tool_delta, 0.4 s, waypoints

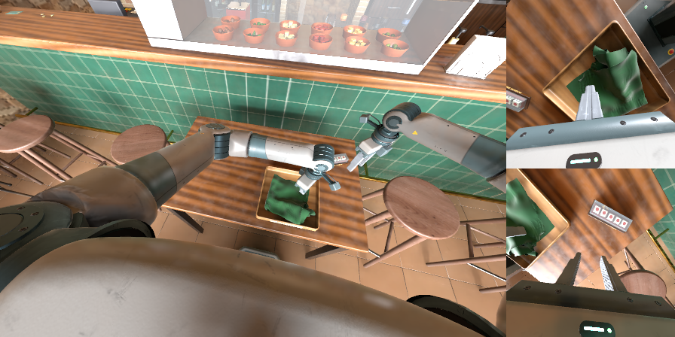R 434 601 392, -1 100 0, 89 0 45, 47. L 220 686 315, 3 100 3, -71 4 -70, 0. Base. Camera 1543, 0 85 53, 100 0 0

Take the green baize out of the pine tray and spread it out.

R500500500 L488492515495499486536 B500500500
